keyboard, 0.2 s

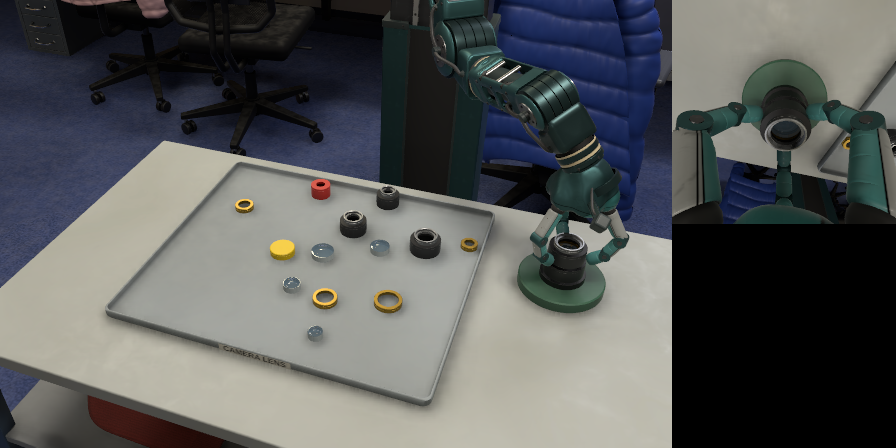R 337 690 843, -1 100 0, -85 -1 53, 55, tips 0 -36 145, 32 19 148, -30 17 142. Base. Camera 755, -1 60 80, 100 1 0

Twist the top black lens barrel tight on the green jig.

> a1 r1 q25 l1 x1 thumb 0 -1 1
